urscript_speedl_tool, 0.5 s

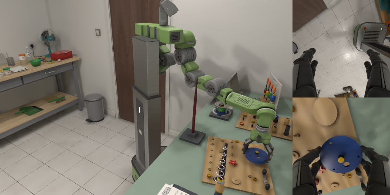R 562 756 914, 0 100 0, 78 0 -62, 95, tips 18 -56 148, 18 54 148, -18 55 148, -18 -56 147. L -80 696 1993, 0 100 0, 42 0 -91, 126, tips 18 74 147, 18 -74 147, -18 -74 147, -18 74 147. Base. Camera 820, -1 41 91, 100 3 0

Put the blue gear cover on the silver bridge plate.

speedl(in_tool([0.067, -0.024, -0.033, -0.01, 0.00, -1.83]), a=5) # right
rq_move(94) # right
set_thumb([0.000, 0.000, 0.000]) # right
set_index([0.000, 0.000, 0.000]) # right
set_middle([0.000, 0.000, 0.000]) # right
set_ring([0.000, 0.000, 0.000]) # right
speedl(in_tool([0.000, -0.001, 0.000, 0.00, 0.00, 0.00]), a=5) # left
rq_move(0) # left
set_thumb([0.000, 0.000, 0.000]) # left
set_index([0.000, 0.000, 0.000]) # left
set_middle([0.000, 0.000, 0.000]) # left
set_ring([0.000, 0.000, 0.000]) # left
set_base([0.000, 0.000, 0.000])
